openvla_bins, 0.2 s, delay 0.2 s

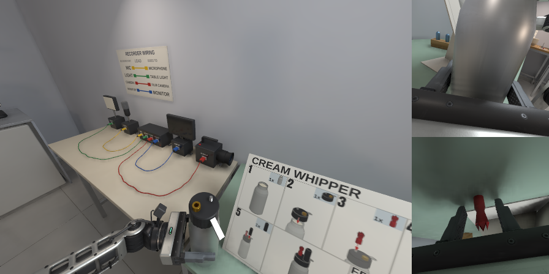R 522 375 302, -51 57 64, -51 40 -76, 50. L 12 274 377, 100 1 -3, -3 47 -88, 78. Base. Camera 498, 0 -88 -47

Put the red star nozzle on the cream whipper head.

128 128 128 128 128 128 115 128 128 128 128 128 128 157 128 128 128
